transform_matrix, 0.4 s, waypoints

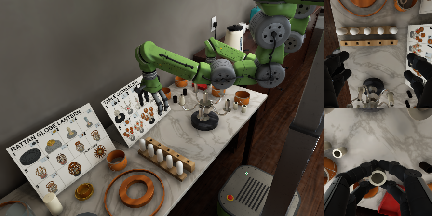R 489 -122 161, 1 0 -100, 94 35 1, 0, tips 19 -5 146, 18 8 146, -18 5 145, -18 -7 145. L 442 449 327, 0 0 -100, 100 -5 0, 100, tips 18 58 147, 18 -58 147, -18 -58 147, -18 58 147. Base. Camera -178 1033 923, 56 -58 -58, -75 -65 -8
right matrix: -0.353 0.936 0.010 0.489 0.936 0.353 0.001 -0.122 -0.003 0.009 -1.000 0.161; gripper: 0.000; thumb: 0.019 -0.005 0.146; index: 0.018 0.008 0.146; middle: -0.018 0.005 0.145; ring: -0.018 -0.007 0.145
left matrix: 0.049 0.999 0.004 0.442 0.999 -0.049 0.000 0.449 0.001 0.004 -1.000 0.327; gripper: 0.100; thumb: 0.018 0.058 0.147; index: 0.018 -0.058 0.147; middle: -0.018 -0.058 0.147; ring: -0.018 0.058 0.147
base: 0.000 0.000 0.000

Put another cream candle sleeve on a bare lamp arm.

right matrix: -0.353 0.936 -0.010 0.515 0.936 0.353 0.007 -0.001 0.010 -0.007 -1.000 0.262; thumb: 0.018 0.004 0.141; index: 0.018 -0.007 0.139; middle: -0.018 -0.008 0.138; ring: -0.018 0.008 0.139
left matrix: 0.049 0.999 0.004 0.442 0.999 -0.049 -0.001 0.450 -0.001 0.004 -1.000 0.327; gripper: 0.101; index: 0.018 -0.058 0.146; ring: -0.018 0.058 0.146
